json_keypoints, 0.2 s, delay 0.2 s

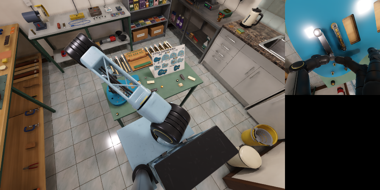R 666 115 75, -2 -3 -100, -51 -86 4, 13, tips 0 -20 158, 30 111 167, 0 16 160, -30 111 168. Camera -1 172 1117, 43 -23 -87, -48 -88 0
{"arm": {"points": [668.6, 118.7, 195.4, 674.8, 129.0, 74.8, 657.9, 100.5, 76.1], "thumb": [0.0, -20.3, 157.9], "index": [30.3, 111.2, 167.2], "middle": [0.0, 16.1, 159.7], "ring": [-30.3, 110.6, 167.9]}}

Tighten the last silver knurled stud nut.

{"arm": {"points": [669.1, 117.9, 195.1, 678.8, 127.0, 74.6, 653.3, 103.3, 75.8], "thumb": [0.0, -21.4, 157.9], "index": [30.3, 111.0, 167.3], "middle": [0.0, 17.0, 159.7], "ring": [-30.3, 110.5, 168.0]}}
